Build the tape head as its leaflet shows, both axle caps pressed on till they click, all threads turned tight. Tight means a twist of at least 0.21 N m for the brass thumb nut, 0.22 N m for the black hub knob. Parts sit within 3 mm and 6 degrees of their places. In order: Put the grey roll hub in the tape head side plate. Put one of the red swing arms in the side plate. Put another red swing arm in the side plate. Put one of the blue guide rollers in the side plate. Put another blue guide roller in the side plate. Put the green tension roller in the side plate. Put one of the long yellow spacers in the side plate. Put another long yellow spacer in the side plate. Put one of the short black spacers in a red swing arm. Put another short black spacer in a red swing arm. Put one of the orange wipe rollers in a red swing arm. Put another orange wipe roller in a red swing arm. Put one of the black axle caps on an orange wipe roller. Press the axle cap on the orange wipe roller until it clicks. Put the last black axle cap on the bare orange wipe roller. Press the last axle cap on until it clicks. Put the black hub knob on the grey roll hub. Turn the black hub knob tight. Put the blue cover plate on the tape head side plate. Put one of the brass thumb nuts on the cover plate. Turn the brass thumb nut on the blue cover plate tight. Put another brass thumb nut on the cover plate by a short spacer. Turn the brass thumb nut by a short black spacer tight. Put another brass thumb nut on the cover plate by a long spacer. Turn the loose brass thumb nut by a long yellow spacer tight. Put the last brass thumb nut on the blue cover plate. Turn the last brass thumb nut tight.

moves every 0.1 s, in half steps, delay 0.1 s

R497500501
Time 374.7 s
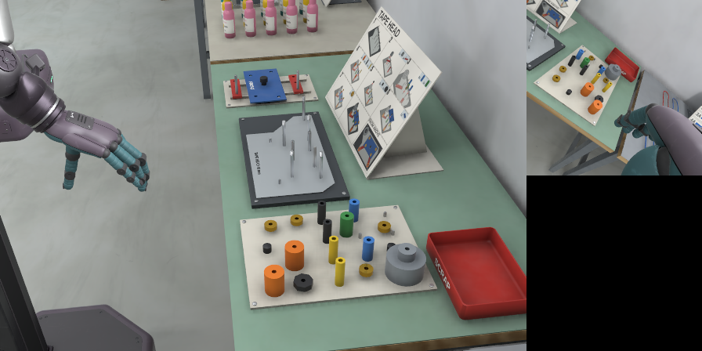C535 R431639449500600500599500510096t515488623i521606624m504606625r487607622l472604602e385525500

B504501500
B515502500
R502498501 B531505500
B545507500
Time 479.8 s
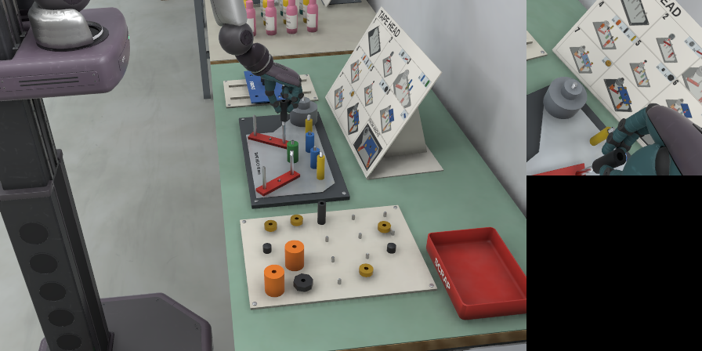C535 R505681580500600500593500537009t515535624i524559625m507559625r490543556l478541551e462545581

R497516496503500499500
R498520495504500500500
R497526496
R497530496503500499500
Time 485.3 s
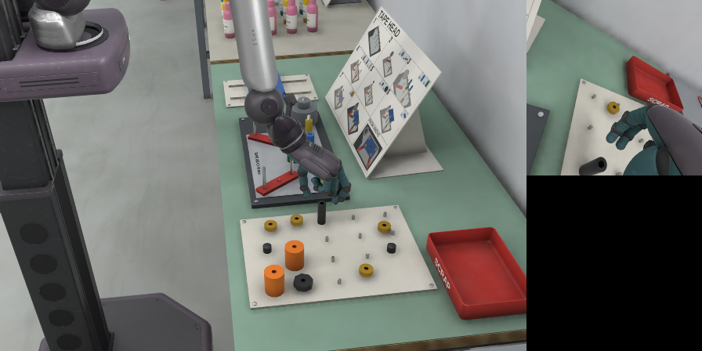C535 R523692505500600500596500474044t515517624i524577625m507577625r490541566l478539560e484560540

R496544503
R496556503t500511500i500487500m500488500
R497550501t500510500i500494500m500490500
R498532499t500505500i500494500m500495500
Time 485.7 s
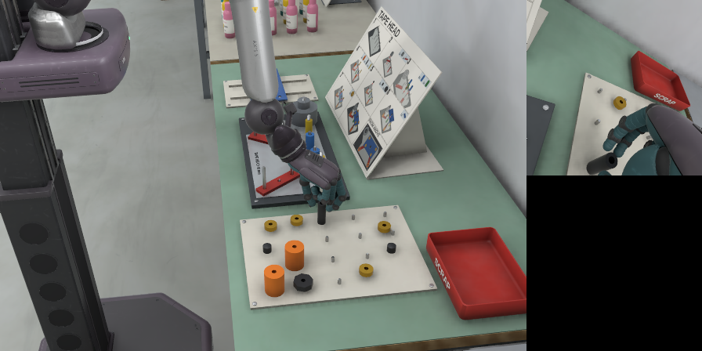C535 R523699505500600500596500474020t515529624i524563626m507564625r490541566l478539560e485565541

R498518499t500502500m500495500
Rt500499500i499499500m500499500
Rt500504499i499498499m499498499l501501499
Rt501509497i499497498m499497498r500500497l501500497
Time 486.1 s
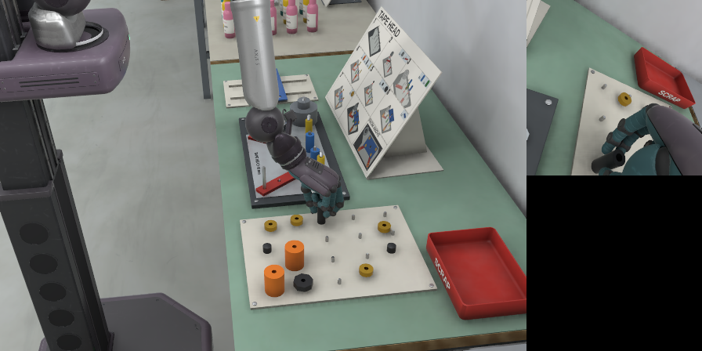C535 R523702505500600500596500474013t515532624i524560626m507560625r490541566l478539560e486569541

R498498499t501510497i499495498m500496498l501500497
R498488499r500500497l501500497
R497474501i499494499m500495499r500500497l501500497
R495456509500494500500
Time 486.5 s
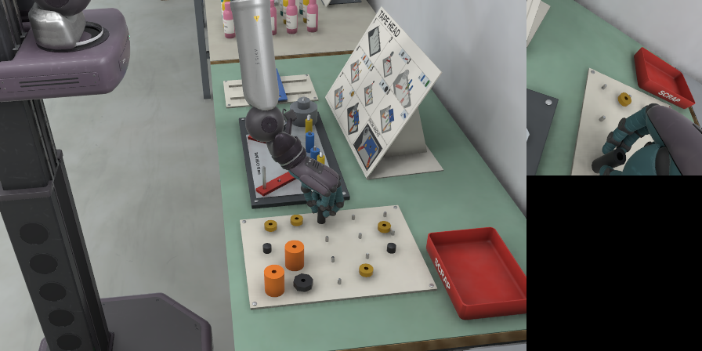C535 R523702505500600500596500474010t515535624i523560625m506559624r490540562l479539556e486569541

R491440520500486500500r500500497l500500498
R481432544500474500500m500496498r500500497l500500498
R473428567500466500500e472426522
R466432588500462500500e468428538
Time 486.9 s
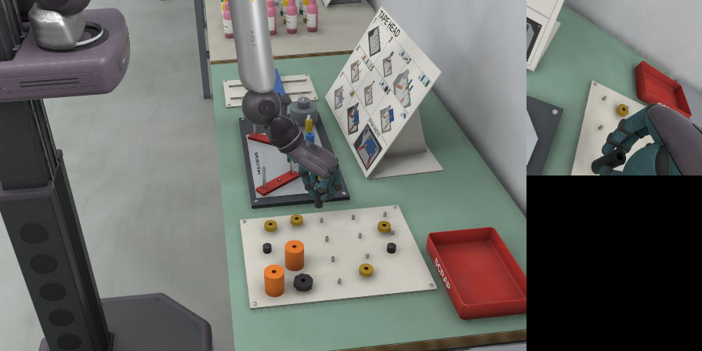C535 R522693508500600500598500480009t515534624i524559625m506558625r490540559l479539554e484560541

R463438598502460501500t500509497r499501498l500501499e466434543
R460446603502460501500e465438540
R460452603502460501500e465446540
R459460601500460500500r500501499l500501499
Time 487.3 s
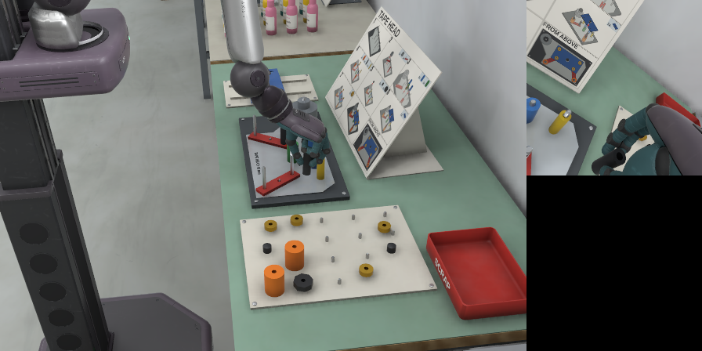C535 R515682526500600500600500506009t515534624i524559625m506558625r490541557l479540552e478549548

R463472594500462500500
R469488579500466500500
R477502560502474501500r500502499l500501500
R484510534502484501500
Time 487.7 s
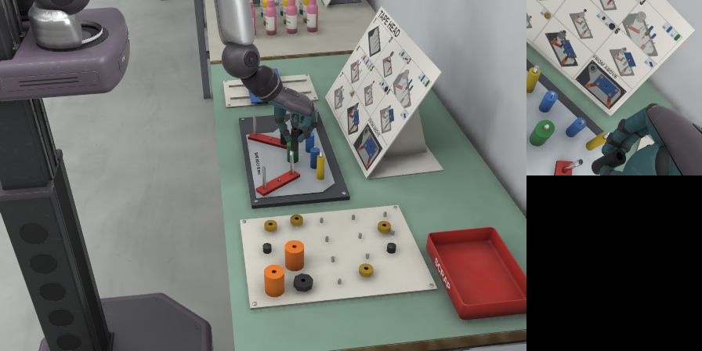C535 R510678542500600499596500527009t515534624i524559625m506558625r490542556l478541551e473543555

R491510516
R496508503
hold
hold
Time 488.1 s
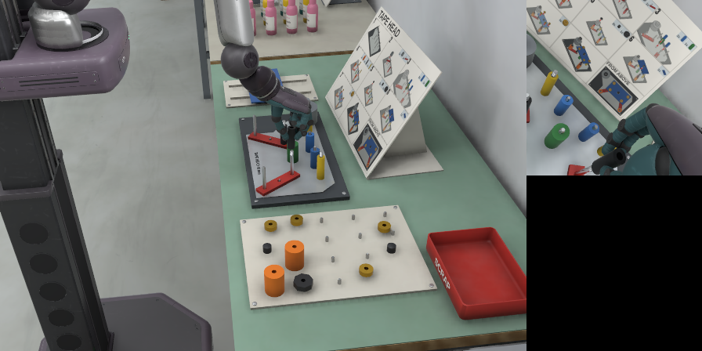C535 R509679545500600500595500532009t515534624i524559625m506558625r490543556l478542551e474544556

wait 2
R500500500
R502504501
R502506501
R500506500
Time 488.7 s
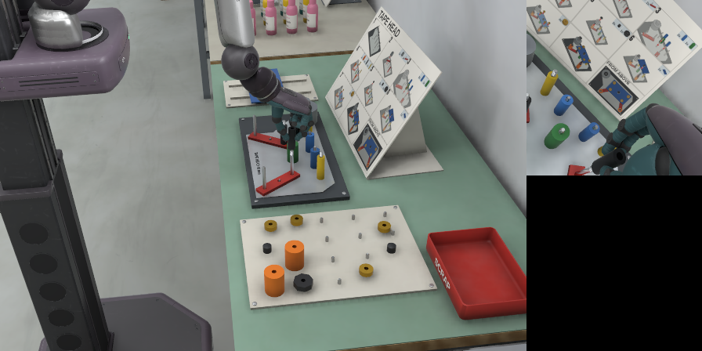C535 R509680545500600500595500532009t515534624i524559625m506558625r490543556l478542551e474544556

R499506497
R499508497
R497512496502498496500
R496514498503498495500
